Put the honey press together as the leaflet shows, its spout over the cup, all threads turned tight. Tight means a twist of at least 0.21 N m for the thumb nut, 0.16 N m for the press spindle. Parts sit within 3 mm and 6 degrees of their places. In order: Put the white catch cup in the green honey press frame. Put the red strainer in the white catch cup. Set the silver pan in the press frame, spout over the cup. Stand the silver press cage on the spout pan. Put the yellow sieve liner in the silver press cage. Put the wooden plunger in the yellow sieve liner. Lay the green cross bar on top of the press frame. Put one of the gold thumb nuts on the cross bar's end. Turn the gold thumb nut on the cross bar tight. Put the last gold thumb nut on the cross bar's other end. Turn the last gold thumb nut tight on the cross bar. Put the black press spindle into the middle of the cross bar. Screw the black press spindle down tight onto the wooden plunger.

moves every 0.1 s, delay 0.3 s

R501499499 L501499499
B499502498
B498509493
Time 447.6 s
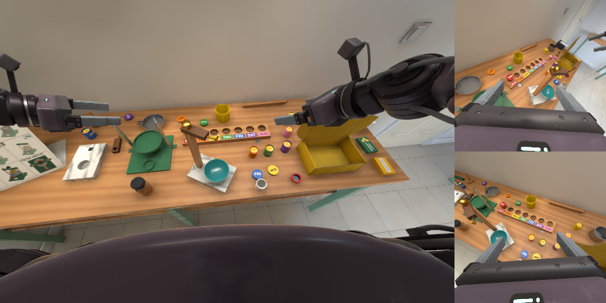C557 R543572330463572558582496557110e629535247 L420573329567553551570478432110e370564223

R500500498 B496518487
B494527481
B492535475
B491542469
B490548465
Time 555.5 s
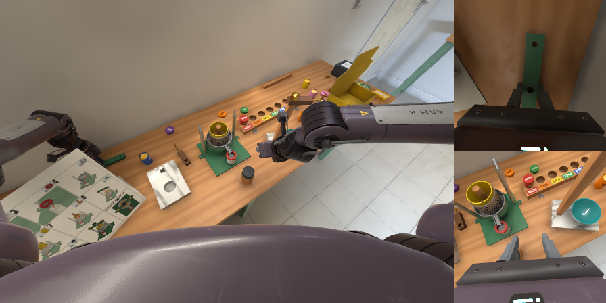C557 R535619332488583554598500521048e613537285 L349662335500600500445500583030e382558276

hold
hold
L501490499
L502480499500501500500
L503466499500505500500
L508457500500510500500
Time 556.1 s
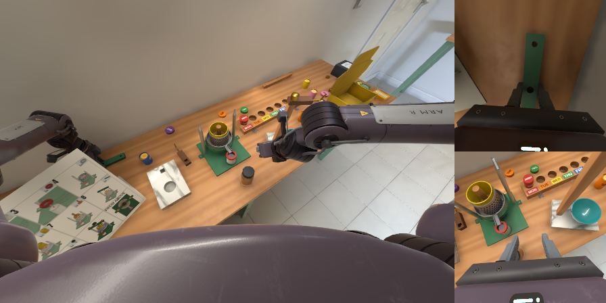C557 R535619332488583554598500521048e613537285 L349661335500600500445500583030e381557275

L526462503500519500500
L543473507500527500500
L550479509500530500500e501485501
L551481509500531500500e506486508
L551482509499531500500
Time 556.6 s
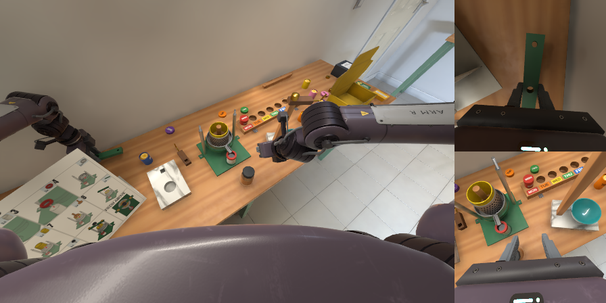C557 R535619332488583554598500521048e614537285 L360644337500600500471499596030e377547270

L551482509500531500500
L552481509500531499500
L551481508500530500500
L551481509500530500500
L551481509500531500500e517487520
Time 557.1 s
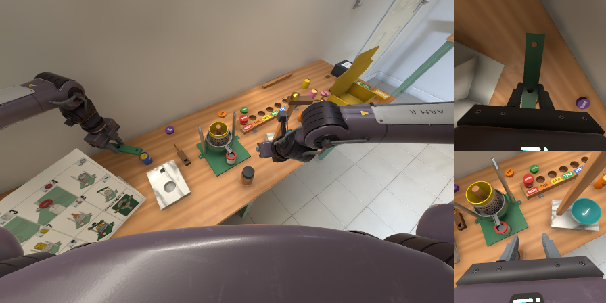C557 R535619332488583554598500521048e613536285 L387634343500600500530500595030e380540273

L551482509501531500500e519487521
L551482509501530500500e521487521
L551481509502530501500e523487521
L550481509503530501500e524488520
L550482510503530501500e526487519
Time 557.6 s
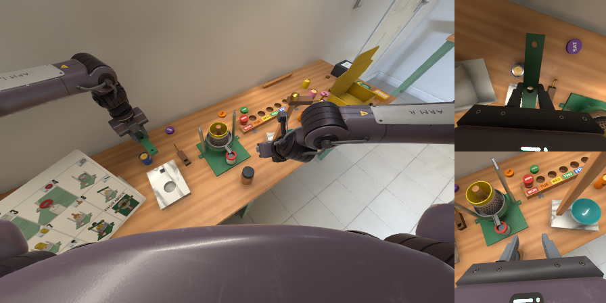C557 R535619332488583554598500521048e613537285 L415625348499600501578500562030e388533282

L550482510503531501500
L550481510504531502500
L550481510505530502500
L550481510505530501500
L550482509504530501500
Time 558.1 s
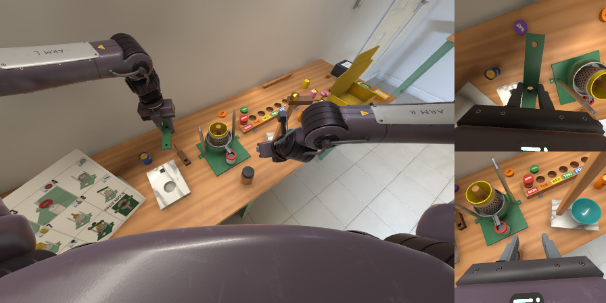C557 R534619332488583554598500521048e613536285 L443615355499600507600501507030e401526292

L550482509504530502500
L550482510505531502500e537487510
L550481510505531501500e538487508
L548484508502529501500
L537495505496525503500
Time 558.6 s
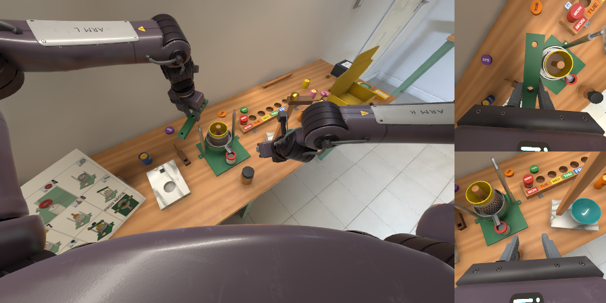C557 R534619332488583554598500521048e613536285 L471606361502599516586506450030e419519298

L524507501490521504500
L512512499489513504500
L503510497491506504500
L498505497
L497500497499501500500
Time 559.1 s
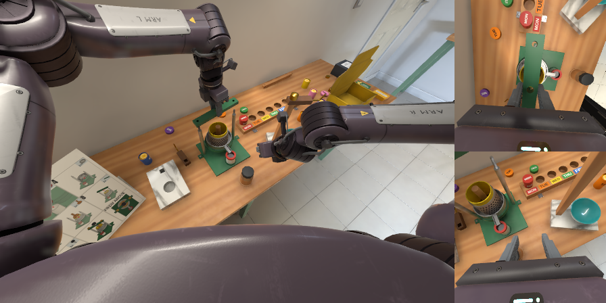C557 R534619332488583554598500521048e612536285 L489605364502600504557502418030e441519302

hold
hold
hold
hold
hold
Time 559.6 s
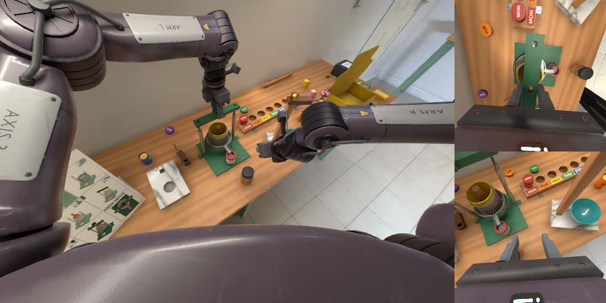C557 R534619332488583554598500521048e613536285 L489607364500600500555500416030e445520303

L498500497
hold
hold
hold
hold
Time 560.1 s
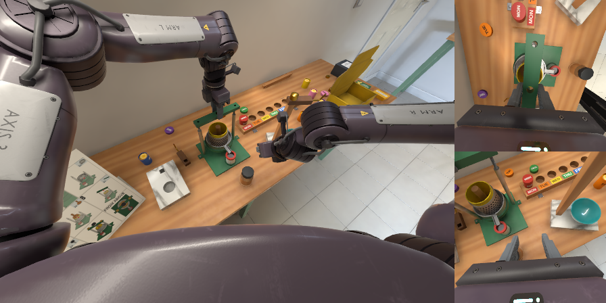C557 R534619332488583554598500521048e612536285 L488607363500600500555500417030e444520303

L498501499
L498504498
L498506498
L498506498
L498508498
L499510498
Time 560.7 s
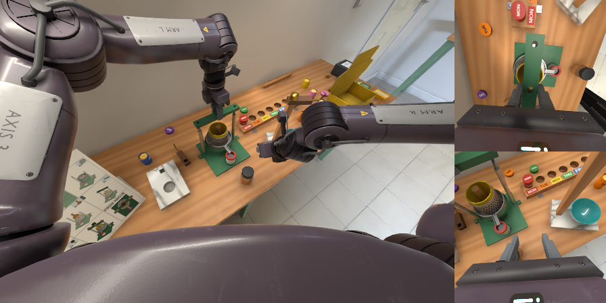C557 R534619332488583554598500521048e612536285 L488609363500600500555500417030e444521303

L499510499
L499508499
L499506498
L499503498
L499501498
